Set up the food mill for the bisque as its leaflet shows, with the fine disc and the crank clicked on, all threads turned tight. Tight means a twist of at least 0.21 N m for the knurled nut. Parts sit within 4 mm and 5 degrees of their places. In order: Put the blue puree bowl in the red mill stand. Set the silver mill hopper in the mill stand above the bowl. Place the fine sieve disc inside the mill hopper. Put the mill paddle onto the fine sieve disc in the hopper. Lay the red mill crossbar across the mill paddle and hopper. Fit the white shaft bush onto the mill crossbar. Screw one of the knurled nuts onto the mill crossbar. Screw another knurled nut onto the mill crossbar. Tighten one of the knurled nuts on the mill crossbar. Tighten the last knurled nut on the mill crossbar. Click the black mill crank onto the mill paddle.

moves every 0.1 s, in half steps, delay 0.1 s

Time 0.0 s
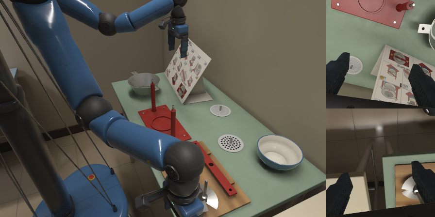C535 R507637318500600500452500588094e449590372 L514595494500600500452500588094e438561497

hold
L497508508
L493520519
L487540536500500498500
L482562554503500494500
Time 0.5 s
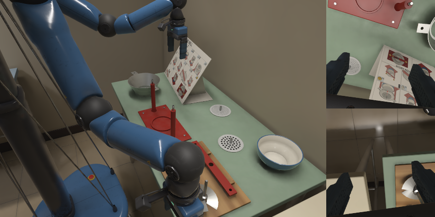C535 R507637318500600500452500588094e449590372 L513598497500600500452500588094e438563498

L466576565506502491500
L448576572506502489500
L425562566506502487500
R498498500 L405542554506502487500
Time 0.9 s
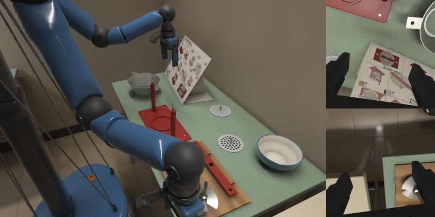C535 R507637318500600500452500588094e449590372 L506613509506600503453500588094e426577504

L391524543508502487500
L386510534508502487500
L383504528506502487500
L382500525506502487500
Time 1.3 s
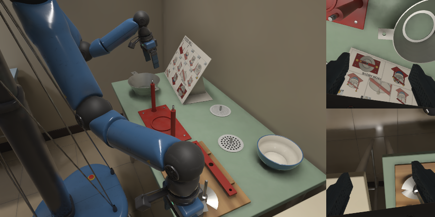C535 R507637318500600500452500588094e449590372 L480619520519598509455501589094e401595506

L382500526508502489500
L382502526508502489500
L388504527506502489500
L396508526506502489500
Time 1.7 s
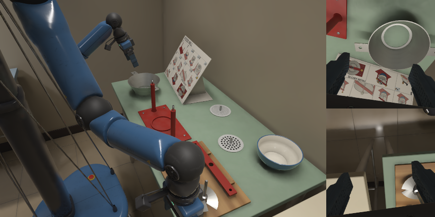C535 R507637318500600500452500588094e449590372 L454619526529595513456500590094e373603503

L419510522506502491500
L446510517503502494500
L472508509502500498500
L491506504
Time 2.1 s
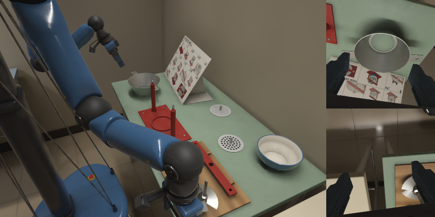C535 R507637318500600500452500588094e449590372 L437621531535592516458500591094e352604497

L500502502500500500500
L502500500
hold
B500499503
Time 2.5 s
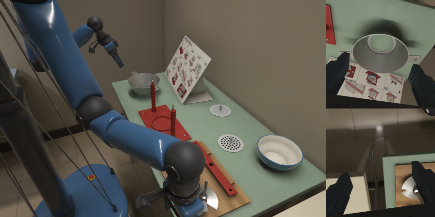C535 R507637318500600500452500588094e449590372 L437622531535592516458500591094e350603496

B500496512
B500491525
B501487537
B501484547
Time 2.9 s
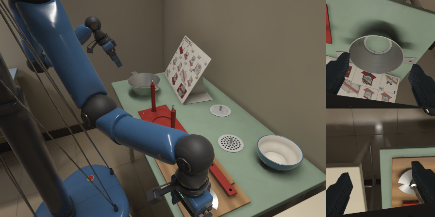C535 R515636324500600500448500585094e453590374 L433622532534592518453500588094e349603494

B501481556
B501478564
B502476569
B502476572
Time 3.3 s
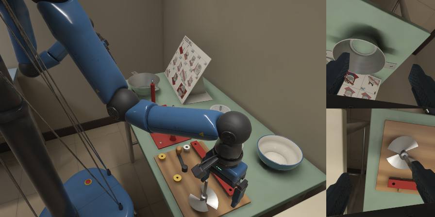C535 R540637345500600500433500574094e468590382 L422622535530592524438500578094e345603483

B503476574
B503475574
B502476571
B501478567
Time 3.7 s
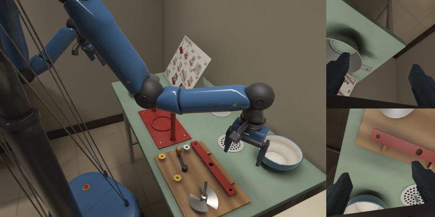C535 R564637377500600500418500557094e486590397 L406622535524592530421500562094e344603467

B501480560
B501483551
B501486541
B501490530
